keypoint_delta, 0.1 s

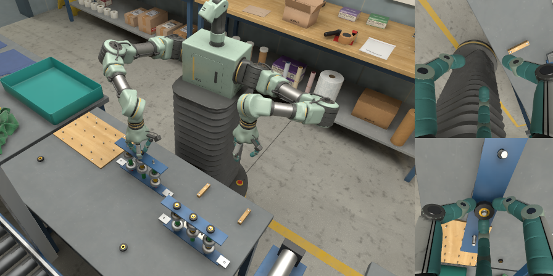R -230 968 883, 0 100 0, -78 0 -62, 28, tips 0 -21 146, 19 11 146, -19 11 146. L 180 898 831, 0 100 0, -59 0 -81, 60, tips 0 37 146, 33 -19 146, -33 -19 147. Base. Camera 1136, 3 70 71, 100 -5 0

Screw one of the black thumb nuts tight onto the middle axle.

R500500500490501502508501496t500501500i501500500m500501500 L500500500498500497503500504t500500500i500500500m500500500 B500500500
